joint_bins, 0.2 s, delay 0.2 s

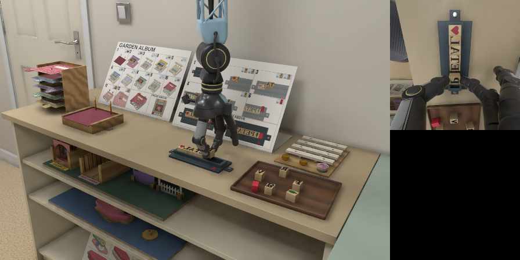R joints -6 79 -1 97 29 3 -42, 633 53 855, 2 1 -100, 95 31 2, 20, tips 0 -23 175, 30 95 176, 0 20 177, -30 95 176. Torso joints 898. Camera 34 -736 1302, 53 77 -37, 83 -56 2

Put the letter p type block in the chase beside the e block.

127 129 128 127 128 126 129 9 128 128 128 128 128 128 128 128 128 128 128 128 128
